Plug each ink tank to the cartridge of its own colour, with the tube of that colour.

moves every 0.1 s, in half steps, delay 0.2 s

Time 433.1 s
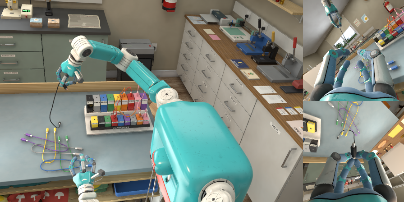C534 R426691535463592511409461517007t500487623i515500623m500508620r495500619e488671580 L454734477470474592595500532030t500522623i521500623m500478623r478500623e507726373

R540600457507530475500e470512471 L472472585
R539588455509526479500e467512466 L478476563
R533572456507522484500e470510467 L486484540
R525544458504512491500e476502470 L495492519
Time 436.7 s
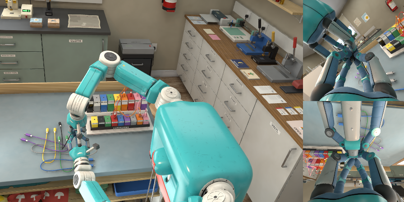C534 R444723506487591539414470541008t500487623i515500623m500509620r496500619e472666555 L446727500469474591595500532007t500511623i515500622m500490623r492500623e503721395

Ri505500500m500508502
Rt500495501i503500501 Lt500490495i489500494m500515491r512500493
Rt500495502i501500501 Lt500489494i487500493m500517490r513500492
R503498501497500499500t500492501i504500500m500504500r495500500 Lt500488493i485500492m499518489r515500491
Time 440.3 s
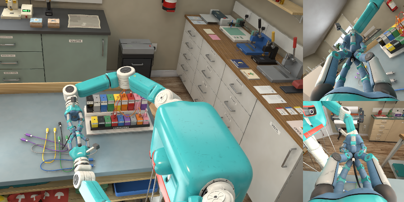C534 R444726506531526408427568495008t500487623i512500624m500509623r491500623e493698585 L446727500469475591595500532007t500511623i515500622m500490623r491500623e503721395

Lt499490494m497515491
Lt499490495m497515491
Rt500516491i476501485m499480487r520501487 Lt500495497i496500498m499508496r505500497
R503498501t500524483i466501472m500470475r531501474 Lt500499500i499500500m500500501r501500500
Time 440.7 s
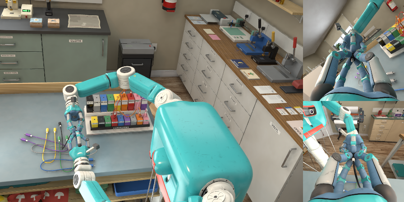C534 R444726506531526408427568495008t500487623i512500624m500509623r491500623e493698585 L446727500469475591595500532007t500511623i515500622m500490623r491500623e503721395

R500494512t500527479i462501466m500466469r535501468e503512501 Lt500501500i501500500m500499500r499500500
R491482533t500527479i462501466r534501469e508522502 L502496499t500503500i503500500m500497500r497500500
R490476563508500502500t500529477i461501463m499466468r536501466e515508510 Lt500503499i504500500m500497499r497500499
R496480590519500505500t500527479i463501466m499468471r534501469e522494518 Lt500508499i509500500m500491499r490500499
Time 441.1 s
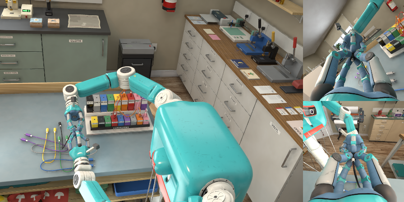C534 R444726508531526408427568495006t500488623i511500623m500507622r492500622e494701585 L446727500469474591595500532011t500513624i516500622m500489624r490500624e503721395

R510492607535500510500t500528479i463501466m499469472r534501470e535472529 L507500489t500508500m500490500r489500500
R529510612552502514500i463501467m499470473r533501470 L514506469i504500500m500492500
R538520612563502517500t500530476i462501463m499468470r535501467 L522514442502500499500i499500500
R542526610565504518500t500528478i463501466m499470473r533501470 L531522413i498500501r498500500
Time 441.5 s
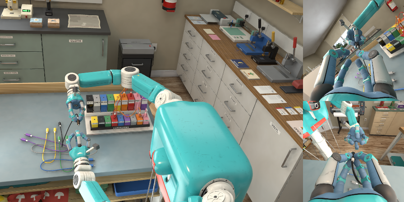C534 R444724528528545415423564509005t500488623i510500623m500506622r492500622e502694591 L446728499469475591595500532026t500520623i523500622m500481623r481500623e504722391

R541528608564504519500t500530476i461500461m500465464r537500463 L536526401i499500501
R541528608564504519500t500528480i463500468m500468470r534500469 L535524404
R539532609562504520500 L528518424
R535542607559504519500 L519514445
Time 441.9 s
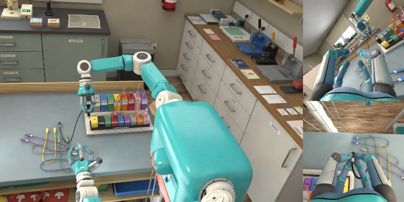C534 R452731553517583446417541538005t500488623i510500623m500506621r492500622e516674597 L453733480468474591594500533030t500522623i522500623m500478623r478500623e508727371

R530550598553502516500t500531475i461500461m500465464r537500463 L513508470
R523558586544500512500t500528479i464500467m500468470r534500469 L505502488
R517552566533500509500t500531475i461500461m500465464r537500463
R512538549522500506500t500528479i464500467m500468470r534500469
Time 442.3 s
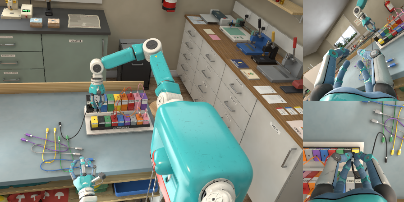C534 R459744579503599489414508551005t500487623i510500623m500506621r492500622e523660595 L456736469469474591595500532030t500522623i522500623m500478623r478500623e511727363

R506520527514500504500
R503506510
R503500501
hold
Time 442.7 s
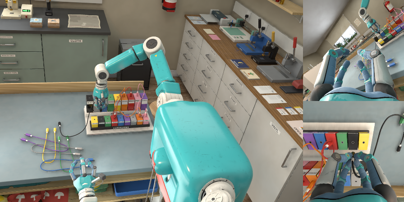C534 R461750586500600500414500551005t500487623i510500623m500506621r492500622e523659595 L456736469469474591595500532030t500522623i522500623m500478623r478500623e511727363

hold
hold
hold
hold
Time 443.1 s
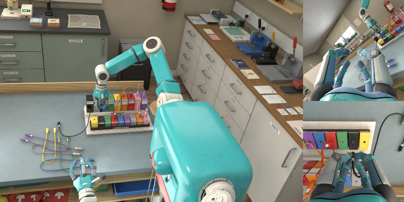C534 R461750586500600500414500551005t500487623i510500623m500506621r492500622e523659595 L456736469469474591595500532030t500522623i522500623m500478623r478500623e511727363

hold
hold
hold
R502508487495500498500
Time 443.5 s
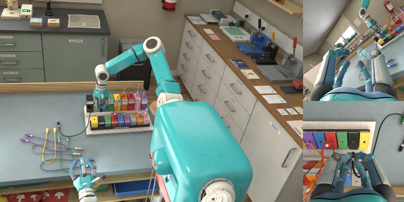C534 R461750586500600500414500551005t500487623i510500623m500506621r492500622e523659595 L456736469469474591595500532030t500522623i522500623m500478623r478500623e511727363

R505518476488500495500
R507526475491500496500
R505528481495500498500
R504520491
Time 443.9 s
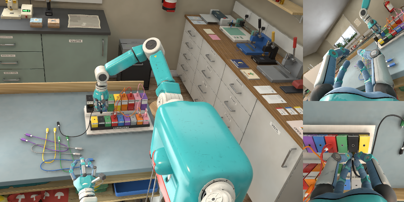C534 R461753582502600495414504551005t500487623i510500623m500506621r492500622e522663596 L456736470469474591595500532030t500522623i522500623m500478623r478500623e511727363

R501510502
R500508504
R500508504499500498500
R502508503
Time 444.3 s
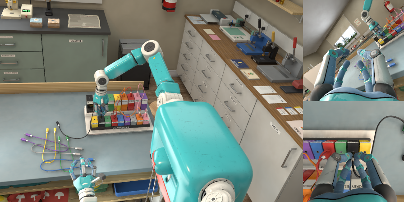C534 R462757581502600494414505551005t500487623i510500623m500506621r492500622e521666596 L456736469469474591595500532030t500522623i522500623m500478623r478500623e511727363

R503510501499500498500t500529477i462500464m500467467r535500466
Rt500532473i460500458m500464461r538500460
Rt500534469i458500452m500462455r540500454
Rt500535468i457500449m500462453r541500451
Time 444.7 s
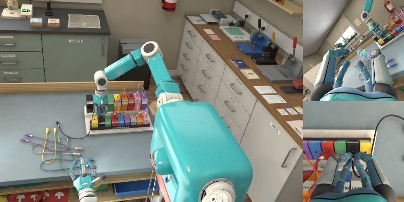C534 R462758581503600493414506551005t500487623i510500623m500506621r492500622e521667597 L456736469469474591595500532030t500522623i522500623m500478623r478500623e511727363

hold
R502506499
R503514501499500498500
R503520501
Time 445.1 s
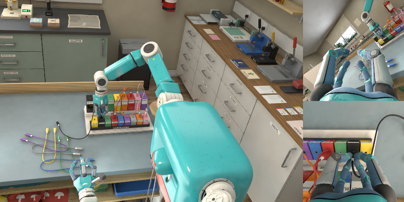C534 R462758581503600493414507551005t500487623i509500622m500506621r492500622e521667597 L456736469469474591595500532030t500522623i522500623m500478623r478500623e511727363

R503524501501500497500
R504530502500500496500
hold
hold
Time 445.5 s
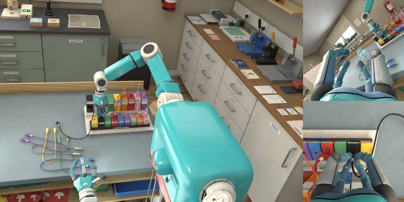C534 R462760581505600493414507551005t500487623i510500622m500505620r492500622e520670597 L457736469469474591595500532030t500522623i522500623m500478623r478500623e511727363

hold
R504516502
R503508501
R503502501500500500500
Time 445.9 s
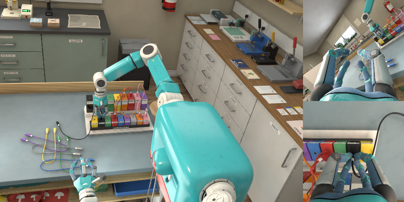C534 R462760581506600493414508551005t500487623i509500622m500505620r492500622e520670597 L456736469469474591595500532030t500522623i522500623m500478623r478500623e511727364

R502496499
R500494500
R500494500499500503500t500534470i459500454m500463458r540500455
Rt500530477i462500464m500467468r536500465
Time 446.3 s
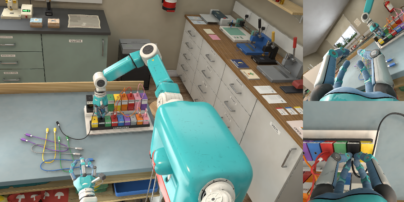C534 R462760581506600493415509551005t500487623i509500622m500505620r492500622e520670597 L456736470469474591595500532030t500522623i522500623m500478623r478500623e511727363

Rt500531476i462500462m500466466r537500463
R500496500500500500500t500532474i461500460m500465463r537500461 L502498499
Rt500525482i468500472m500473475r530500473
Rt500510494i487500491m500492493r511500492
Rt500495500i507500500m500511502r491500501
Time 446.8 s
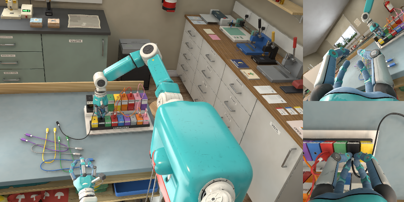C534 R462760581505600493415508551005t500487623i510500622m500506621r492500622e521669597 L456736469469474591595500532030t500522623i522500623m500478623r478500623e511727363

Rt500494500i510500501m500514503r488500502
Rt500494500i510500501m500515503r487500502
R503498501i507500501m500513502r493500501
Rt500499500i502500500m500509501r498500500
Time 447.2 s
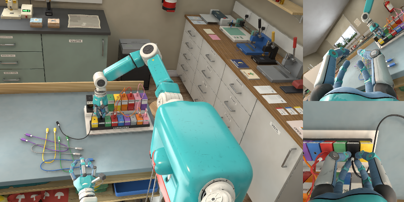C534 R462760581505600493415508551025t500481623i519500623m500519623r481500623e521669597 L456736469469474591595500532030t500522623i522500623m500478623r478500623e511727363

R503496501t500496500i504500500m500510500r497500500
R503480501t500494500i506500500m500511500r494500500
R500456500i505500500m500509499r495500500
R500426500506500503500
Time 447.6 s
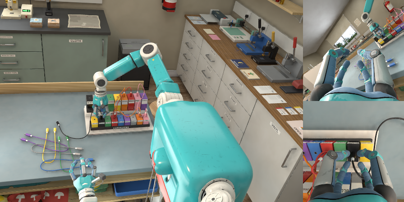C534 R462758581505600493415508551038t500477623i523500623m500528623r478500623e521668597 L456736469469474591595500532030t500522623i522500623m500478623r478500623e511727363

R502406499516500507500m500502500
R505406497523500508500m500496500
R503418498526500509500m500494500
R502438499520500507500m500494500
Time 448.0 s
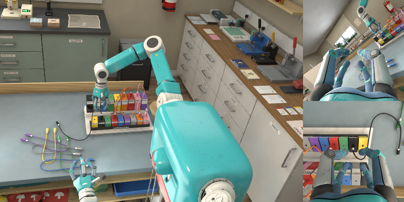C534 R462739581500600505414497552044t500474623i525500623m500531623r475500623e525654592 L456736469469474591595500532030t500522623i522500623m500478623r478500623e511727363

R502458499515500505500
R502478499e508494498
hold
R501498502
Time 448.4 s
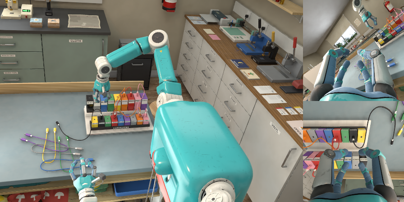C534 R462731581496599514415489551039t500474623i526500623m500526623r475500623e528648590 L456736469469474591595500532030t500522623i522500623m500478623r478500623e511727363

hold
B501500500
B509500501
B523500501
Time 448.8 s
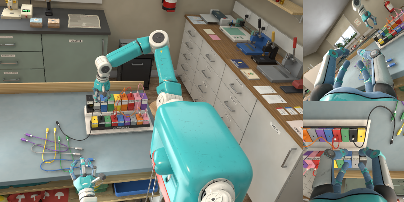C534 R462731581496599514415490551039t500474623i526500623m500526623r475500623e528648590 L456736469469474591595500532030t500522623i522500623m500478623r478500623e511727363

B538500501
B547500501
B551500501
B549500501
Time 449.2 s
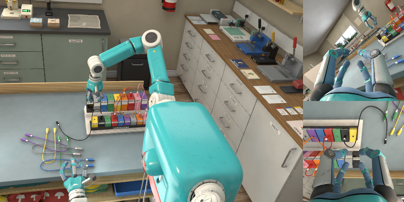C534 R447731578497599514415490551039t500474623i526500623m500526623r475500623e513648586 L441736466469474591595500533030t500522623i522500623m500478623r478500623e496727360

B542500501
B528500501
hold
hold
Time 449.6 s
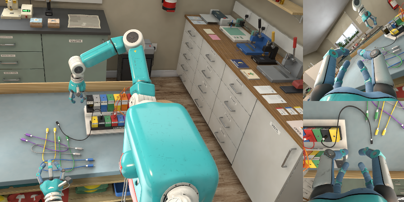C534 R428732573497599514414490551039t500474623i526500623m500526623r475500623e496648582 L423736461469474591595500532030t500522623i522500623m500478623r478500623e480727356

hold
hold
hold
hold
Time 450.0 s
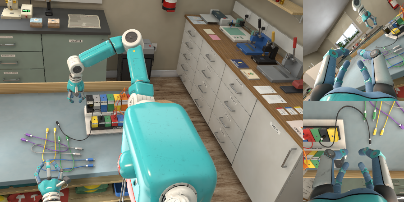C534 R429731573496599514414490551039t500474623i526500623m500526623r475500623e496648582 L424736461469474591595500533030t500522623i522500623m500478623r478500623e479727355

hold
hold
R500498500500498500500
R497498499500494500500
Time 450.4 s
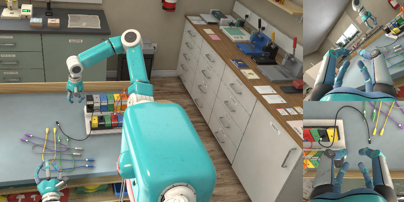C534 R430731573496599514414490551039t500474623i526500623m500526623r475500623e496648582 L424736462469474591595500533030t500522623i522500623m500478623r478500623e479727356

R498496501500490500500
R497496502501486497500
R494498501501480497500
R491498500501474497500
